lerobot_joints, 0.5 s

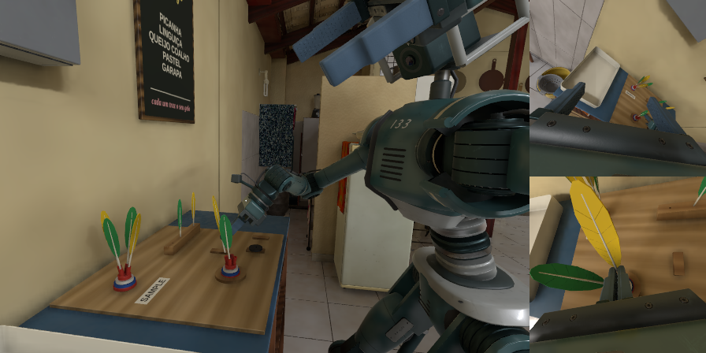R joints 53 26 -67 112 27 -79 -121, 505 -21 119, 63 25 -74, 28 -96 -8, 3. L joints 87 111 -29 133 108 -80 -124, 302 378 467, 82 -3 -57, 22 -91 36, 110. Torso joints 375. Base. Camera 314 648 396, 13 -98 -16, -99 -14 3
{"right_j1.pos": 52.8, "right_j2.pos": 26.3, "right_j3.pos": -67.2, "right_j4.pos": 112.2, "right_j5.pos": 26.6, "right_j6.pos": -78.9, "right_j7.pos": -120.6, "right_grip.pos": 3, "left_j1.pos": 86.9, "left_j2.pos": 111.5, "left_j3.pos": -29.0, "left_j4.pos": 133.4, "left_j5.pos": 108.0, "left_j6.pos": -80.1, "left_j7.pos": -124.2, "left_grip.pos": 100, "t1.pos": 374.9, "forward.pos": 0.0, "left.pos": 0.0, "turn_left.pos": 0.0}

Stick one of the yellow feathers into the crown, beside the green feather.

{"right_j1.pos": 51.4, "right_j2.pos": 26.7, "right_j3.pos": -68.2, "right_j4.pos": 112.0, "right_j5.pos": 24.9, "right_j6.pos": -77.5, "right_j7.pos": -120.0, "right_grip.pos": 4, "left_j1.pos": 86.9, "left_j2.pos": 111.5, "left_j3.pos": -29.0, "left_j4.pos": 133.4, "left_j5.pos": 108.0, "left_j6.pos": -80.1, "left_j7.pos": -124.2, "left_grip.pos": 100, "t1.pos": 374.9, "forward.pos": 0.0, "left.pos": -0.2, "turn_left.pos": 0.0}
